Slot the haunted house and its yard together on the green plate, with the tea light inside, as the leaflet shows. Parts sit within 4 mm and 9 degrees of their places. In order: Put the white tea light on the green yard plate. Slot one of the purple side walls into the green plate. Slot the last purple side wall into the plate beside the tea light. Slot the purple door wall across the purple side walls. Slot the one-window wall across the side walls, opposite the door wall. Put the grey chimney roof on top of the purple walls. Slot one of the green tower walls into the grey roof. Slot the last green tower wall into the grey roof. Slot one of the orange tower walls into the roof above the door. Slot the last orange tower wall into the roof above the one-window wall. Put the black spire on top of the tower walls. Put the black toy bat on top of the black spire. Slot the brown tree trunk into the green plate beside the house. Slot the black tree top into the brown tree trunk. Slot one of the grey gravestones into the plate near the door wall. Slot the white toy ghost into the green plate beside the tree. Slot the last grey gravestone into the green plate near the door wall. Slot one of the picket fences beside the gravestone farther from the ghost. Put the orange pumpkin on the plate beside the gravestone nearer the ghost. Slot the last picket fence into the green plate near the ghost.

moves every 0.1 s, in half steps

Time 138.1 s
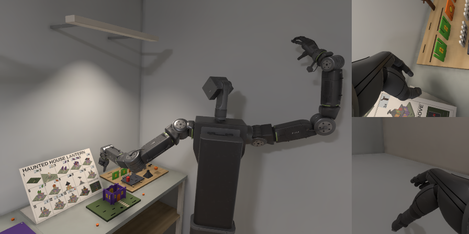C512 R650464546484506598455411498081t513490603i518589604m503590605r489590602l476588586e679554512 L383671595479598498525504403017t513482605i513440606m505463562r491466555l482467550e447621520

L532508535500546512500
L541508532500546512500
L552510527501546510500
L561512520502546511500
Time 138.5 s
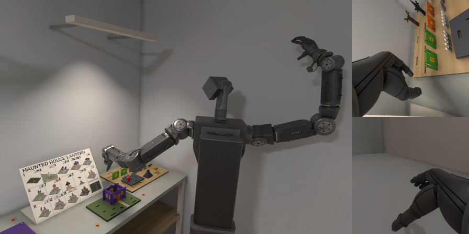C512 R650464546484506598455411498081t513490603i518589604m503590605r489590602l476588586e679554512 L389673600472596504499504400017t513482605i513440606m505463562r491466555l482467550e447621521

L570514517502546511500
L579518511502546511500
L591520507503546509500
L599524502503546509500
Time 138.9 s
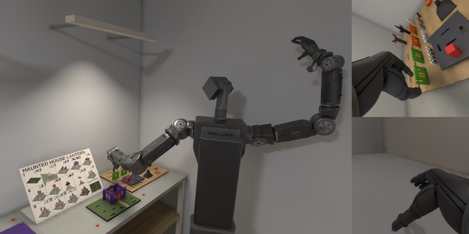C512 R650464546484506598455411498081t513490603i518589604m503590605r489590602l476588586e679554512 L401675603468594513472504404017t513482605i513440606m505463562r491466555l482467550e451624518

L604530498505544508500
L602534497505540508500
L584540495504532505500
L560538496503522502500
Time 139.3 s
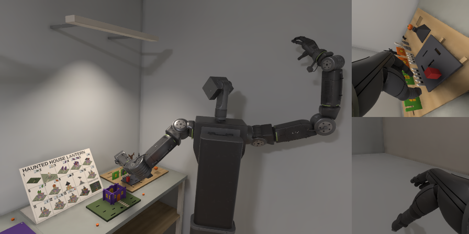C512 R650464545484506598455411498081t513490603i518589604m503590605r489590602l476588586e679554512 L418681603467592523450504413017t513482605i513440606m505463562r491466555l482467550e457627513

L533528497502512501500
hold
hold
hold
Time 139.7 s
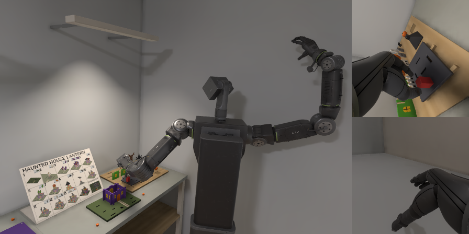C512 R650464546484506598455411498081t513490603i518589604m503590605r489590602l476588586e679554512 L422684602468591526446504416017t513482605i513440606m505463562r491466555l482467550e459628512

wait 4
L498500499
hold
hold
hold
L500506500
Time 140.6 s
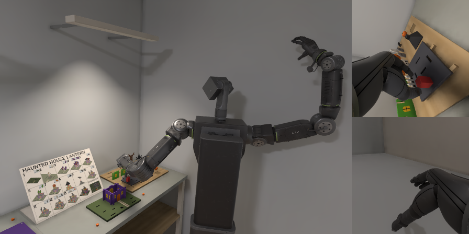C512 R650464546484506598455411498081t513490603i518589604m503590605r489590602l476588586e679554512 L422684602468591526446504416017t513482605i513440606m505463562r491466555l482467550e459628512

L502516501
L502526501
L502530501502500501500t500495500i500505500
L500528500t500493500i500507500
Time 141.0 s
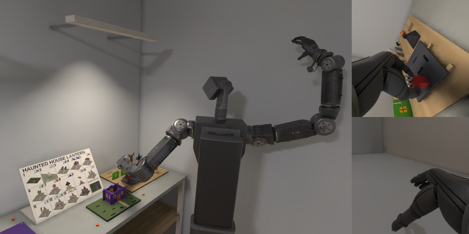C512 R650464545484506598455411498081t513490603i518589604m503590605r489590602l476588586e679554512 L422687602468591526446505416017t513481605i513441606m505463562r491466555l482467550e460630513

L500522500i500507500
Lt500494499i500506499
Lt500498499i500505499
Lt500493498i501509497m500500499r500500499l500500499
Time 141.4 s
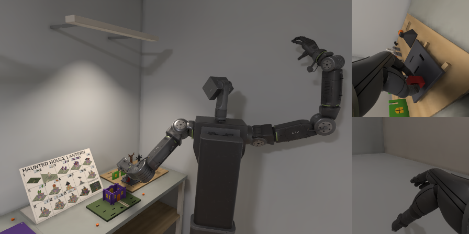C512 R650464546484506598455411498081t513490603i518589604m503590605r489590602l476588586e679554512 L422690602468591526446505416008t513475604i513448606m506463562r491466555l482467550e461631514

Lt501487496i502514495m500500497r500500497l500500498
Lt502484495i503516494l501500498
L499498502i502514495m500500497l501499498
Lt501485495m500500497r500500498l501499498
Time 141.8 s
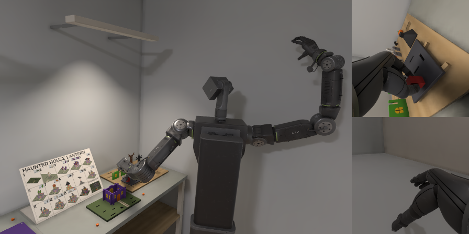C512 R650464546484506598455411498081t513490603i518589604m503590605r489590602l476588586e679554512 L422690602468591526446505416006t513474604i513449605m506463559r491466553l482467548e461631514

Lr500500498
L500498500m500500497r500500498l500500498
hold
Li503515495m500500498r500500498l500500498
Lm500500498r500500498
